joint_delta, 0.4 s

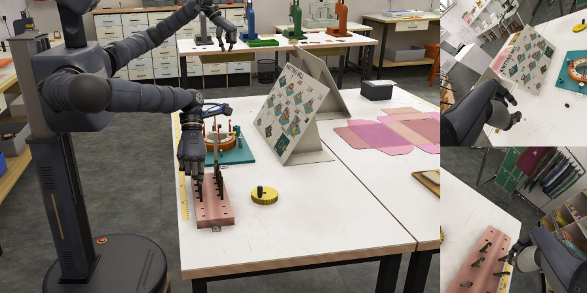R joints 113 55 -124 112 71 -101 138, 485 -376 98, 0 -3 -100, 8 -100 3, 0, tips 15 39 124, 16 53 126, 6 44 71, -10 40 63, -21 39 57. L joints 103 68 -71 90 96 -84 -1, 546 375 317, 0 0 -100, -91 42 0, 5, tips 16 -32 124, 16 -61 125, 6 -44 74, -9 -40 65, -21 -39 59. Torso joints 634. Base. Camera 597 -1322 629, -5 91 -41, 100 4 -3

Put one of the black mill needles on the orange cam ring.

R505501503501503495496501t501507498i501492498m500500495r500500496l500500497 L500500500500500500500499t500500500i500500499m500500500r500500500l501500500 B500500500
